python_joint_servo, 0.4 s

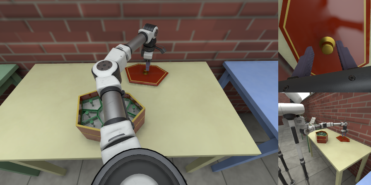R joints -24 91 88 57 91 92 67, 903 -58 70, 0 0 -100, -98 18 0, 44. Torso joints 614. Base. Head 0 50. Camera 247 -1 582, 65 0 -76, 0 -100 0
arm.servo_j([-0.416, 1.581, 1.530, 1.002, 1.581, 1.608, 1.170])
arm.gripper.move(0.044)
torso.move(0.614)
base.move(0.000, 0.000, 0.000)
head.move(0.001, 0.869)

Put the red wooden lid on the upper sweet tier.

arm.servo_j([-0.428, 1.578, 1.531, 1.006, 1.582, 1.605, 1.178])
